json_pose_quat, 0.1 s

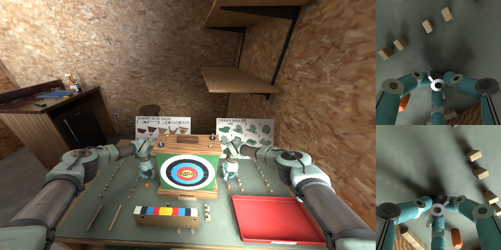R 617 -219 32, -1 0 -100, -87 -50 1, 17, tips 0 -18 147, 14 8 147, -14 7 146. L 608 262 34, 0 0 -100, 100 0 0, 17, tips 0 17 147, 14 -8 147, -13 -9 146. Base. Camera 119 4 714, 85 3 -53, 4 -100 0
{"right": {"position": [0.617, -0.219, 0.032], "rotation": [0.001, 0.866, -0.501, -0.005], "gripper": 0.017, "thumb": [0.000, -0.018, 0.147], "index": [0.014, 0.008, 0.147], "middle": [-0.014, 0.007, 0.146]}, "left": {"position": [0.608, 0.262, 0.034], "rotation": [0.000, -0.708, -0.707, 0.000], "gripper": 0.017, "thumb": [0.000, 0.017, 0.147], "index": [0.014, -0.008, 0.147], "middle": [-0.013, -0.009, 0.146]}, "base": [0.000, 0.000, 0.000]}

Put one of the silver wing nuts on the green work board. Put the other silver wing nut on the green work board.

{"right": {"position": [0.618, -0.219, 0.027], "rotation": [0.000, 0.865, -0.502, -0.004], "gripper": 0.021, "thumb": [0.000, -0.021, 0.147], "index": [0.016, 0.009, 0.147], "middle": [-0.016, 0.008, 0.146]}, "left": {"position": [0.608, 0.262, 0.028], "rotation": [0.000, -0.708, -0.706, -0.001], "gripper": 0.021, "thumb": [0.000, 0.019, 0.147], "index": [0.016, -0.010, 0.147], "middle": [-0.016, -0.010, 0.146]}}
